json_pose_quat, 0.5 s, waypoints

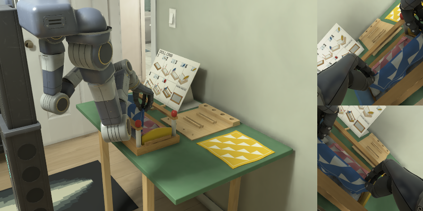R 412 89 183, -2 -1 -100, 98 18 -2, 0, tips 17 40 122, 22 54 126, 4 54 124, -13 48 121, -28 50 110. L 409 280 185, -1 1 -100, -98 17 1, 0, tips 15 -42 123, 19 -54 126, 4 -50 125, -13 -47 122, -28 -49 110. Base. Camera -255 -1103 783, 49 78 -40, 84 -54 0
{"right": {"position": [0.412, 0.089, 0.183], "rotation": [0.004, -0.642, -0.767, 0.010], "gripper": 0.000, "thumb": [0.017, 0.040, 0.122], "index": [0.022, 0.054, 0.126], "middle": [0.004, 0.054, 0.124], "ring": [-0.013, 0.048, 0.121], "little": [-0.028, 0.050, 0.110]}, "left": {"position": [0.409, 0.280, 0.185], "rotation": [0.003, 0.643, -0.766, -0.006], "gripper": 0.000, "thumb": [0.015, -0.042, 0.123], "index": [0.019, -0.054, 0.126], "middle": [0.004, -0.050, 0.125], "ring": [-0.013, -0.047, 0.122], "little": [-0.028, -0.049, 0.110]}, "base": [0.000, 0.000, 0.000]}

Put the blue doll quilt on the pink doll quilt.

{"right": {"position": [0.464, 0.089, 0.124], "rotation": [-0.070, -0.639, -0.764, -0.054], "thumb": [0.017, 0.056, 0.116], "index": [0.020, 0.040, 0.120], "middle": [0.004, 0.049, 0.122], "ring": [-0.013, 0.048, 0.122]}, "left": {"position": [0.461, 0.280, 0.125], "rotation": [-0.071, 0.639, -0.763, 0.059], "thumb": [0.018, -0.060, 0.115], "index": [0.019, -0.038, 0.120], "middle": [0.004, -0.046, 0.123], "ring": [-0.013, -0.048, 0.122], "little": [-0.028, -0.050, 0.110]}}
